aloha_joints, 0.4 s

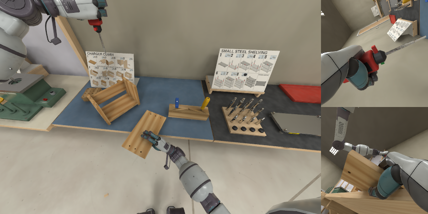R joints 14 13 -23 91 -26 60 40, 493 66 782, 51 86 -2, 0 2 100, 36, tips 22 30 153, 30 87 154, 6 87 154. L joints 88 56 -43 105 -68 33 72, 817 175 1349, 93 -35 -10, 34 94 -11, 0, tips 13 -56 140, 27 -38 131, 8 -44 97. Torso joints 473. Base. Head -5 50. Camera 197 -7 1429, 64 -6 -77, -9 -100 0
[1.543, 0.975, -0.744, 1.834, -1.183, 0.573, 1.262, 0.00, 0.013, -0.056, 0.140, 0.027, -0.038, 0.131, 0.008, -0.044, 0.097, 0.236, 0.222, -0.410, 1.587, -0.447, 1.048, 0.699, 0.30, 0.022, 0.030, 0.153, 0.030, 0.087, 0.154, 0.006, 0.087, 0.154, 0.473, 0.000, 0.000, 0.000, -0.089, 0.874]

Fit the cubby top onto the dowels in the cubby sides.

[1.549, 0.976, -0.748, 1.834, -1.185, 0.578, 1.272, 0.00, 0.017, -0.075, 0.133, 0.027, -0.035, 0.128, 0.009, -0.039, 0.093, 0.236, 0.222, -0.410, 1.587, -0.447, 1.048, 0.699, 0.20, 0.021, 0.037, 0.153, 0.030, 0.080, 0.154, 0.006, 0.080, 0.154, 0.473, 0.000, 0.000, -0.001, -0.089, 0.874]
